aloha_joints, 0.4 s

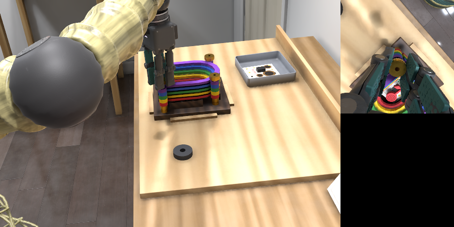R joints 131 52 62 116 -66 -86 -130, 629 -231 128, 0 0 -100, -12 99 0, 22. Torso joints 481. Camera 277 -1131 640, 32 78 -54, 90 -42 -8
[2.292, 0.914, 1.085, 2.030, -1.144, -1.494, -2.270, 0.20, 0.481]

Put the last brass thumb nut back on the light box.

[2.313, 0.905, 1.045, 2.034, -1.144, -1.466, -1.938, 0.00, 0.480]
